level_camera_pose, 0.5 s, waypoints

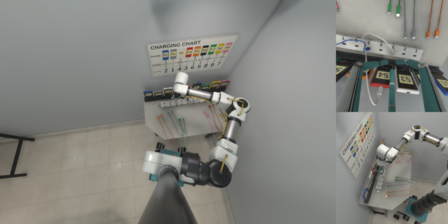R 69 945 512, -4 99 15, -98 -7 19, 26, tips 0 -20 199, 16 10 199, -17 10 199. Base. Camera 1081, 0 93 36, 100 0 0
R517736378496599515402493519026t500500500i500500500m500500500 B500500500

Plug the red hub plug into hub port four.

R526741352496599515402493519022t500501500i499499500m501499500
